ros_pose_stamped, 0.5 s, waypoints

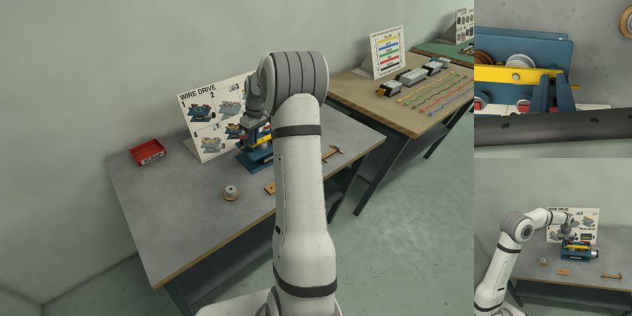R 654 -98 140, 0 0 -100, -50 87 0, 9. Base. Camera 4 130 696, 71 -18 -69, -24 -97 0
pose: {position: {x: 0.6537, y: -0.0983, z: 0.1405}, orientation: {x: 0.260, y: -0.966, z: -0.001, w: 0.000}}
gripper: {position: 0.0087}
base: {forward: 0.0000, left: 0.0000, turn_left: 0.000}

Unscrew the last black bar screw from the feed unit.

pose: {position: {x: 0.6552, y: -0.0978, z: 0.1412}, orientation: {x: 0.762, y: -0.648, z: 0.003, w: -0.002}}
gripper: {position: 0.0000}
